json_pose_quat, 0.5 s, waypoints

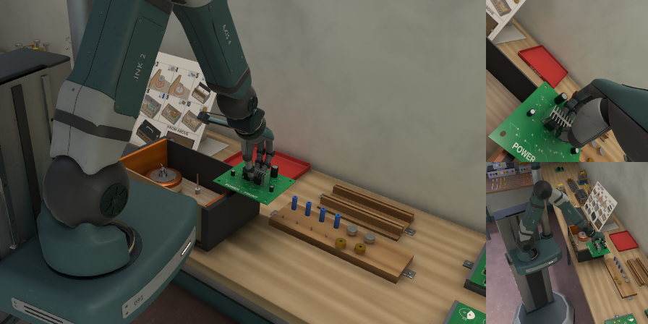R 131 469 165, 1 -1 -100, 17 99 -1, 19, tips 15 30 124, 21 64 125, 5 64 125. Base. Camera 476 -460 722, -33 81 -48, 91 40 5
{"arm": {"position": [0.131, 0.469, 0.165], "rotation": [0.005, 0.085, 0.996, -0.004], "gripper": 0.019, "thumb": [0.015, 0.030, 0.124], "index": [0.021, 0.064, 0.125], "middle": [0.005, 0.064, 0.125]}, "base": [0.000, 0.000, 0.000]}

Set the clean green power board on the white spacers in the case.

{"arm": {"position": [0.133, 0.468, 0.165], "rotation": [0.004, 0.085, 0.996, -0.004], "gripper": 0.004, "thumb": [0.015, 0.042, 0.120], "index": [0.020, 0.056, 0.123], "middle": [0.005, 0.058, 0.123]}, "base": [-0.026, -0.001, 0.031]}
